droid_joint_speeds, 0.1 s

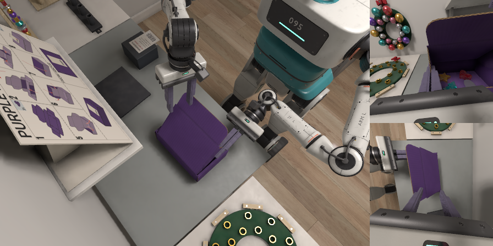R joints 94 17 -68 75 84 -104 -20, 550 -66 1056, 15 11 -98, 97 -23 12, 56. L joints 63 30 -102 121 -17 -97 103, 528 101 904, 96 6 -27, 7 -100 4, 2. Torso joints 335. Base. Camera 786 244 1767, -26 -32 -91, -76 64 0

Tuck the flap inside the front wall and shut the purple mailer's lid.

[0.21, -1.04, -0.25, -1.38, -0.03, -0.22, -1.12, 0.57, 0.01, 0.00, 0.01, 0.01, 0.01, -0.01, -0.01, 1.00, -0.005, 0.000, 0.000, 0.00]
